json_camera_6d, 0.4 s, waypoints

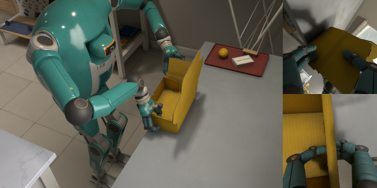R 71 148 1347, 41 82 41, -48 57 -67, 4, tips 0 -14 129, 12 7 131, -12 6 131. L 176 -102 1489, 30 86 -41, 54 -51 -67, 65, tips 0 42 140, 12 -40 141, -12 -40 142. Base. Camera 1835, -8 -73 -68
{"right": {"position": [0.071, 0.148, 1.347], "rotation": [0.776, -0.075, -0.626, -0.481, 0.571, -0.665], "gripper": 0.004, "thumb": [0.000, -0.014, 0.129], "index": [0.012, 0.007, 0.131], "middle": [-0.012, 0.006, 0.131]}, "left": {"position": [0.176, -0.102, 1.489], "rotation": [0.786, 0.024, 0.618, 0.541, -0.510, -0.668], "gripper": 0.065, "thumb": [0.000, 0.042, 0.140], "index": [0.012, -0.040, 0.141], "middle": [-0.012, -0.040, 0.142]}, "base": [0.000, 0.000, 0.000]}

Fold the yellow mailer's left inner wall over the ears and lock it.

{"right": {"position": [0.070, 0.148, 1.347], "rotation": [0.776, -0.077, -0.626, -0.482, 0.569, -0.667], "gripper": 0.000, "thumb": [0.000, 0.004, 0.115], "index": [0.012, -0.008, 0.120], "middle": [-0.012, -0.010, 0.120]}, "left": {"position": [0.163, -0.080, 1.474], "rotation": [0.938, -0.177, 0.297, 0.231, -0.318, -0.920], "gripper": 0.064, "thumb": [0.000, 0.041, 0.140], "index": [0.012, -0.040, 0.141], "middle": [-0.012, -0.041, 0.142]}, "base": [0.000, 0.000, 0.000]}
